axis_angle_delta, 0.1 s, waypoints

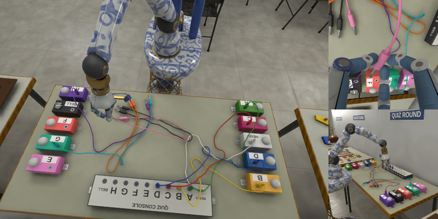R 536 -218 189, 15 -8 -99, 90 -41 17, 14, tips 0 -18 146, 12 8 145, -10 8 145. Base. Camera 857 23 844, -49 -1 -87, -7 100 3

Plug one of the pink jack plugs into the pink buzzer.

position: 2.7 -3.2 2.3; rotation: 0.01 -0.60 -0.80 10.0; gripper: 0.0; thumb: 0.0 1.7 -0.8; index: -1.7 -1.1 -1.1; middle: 1.7 -1.1 -1.2
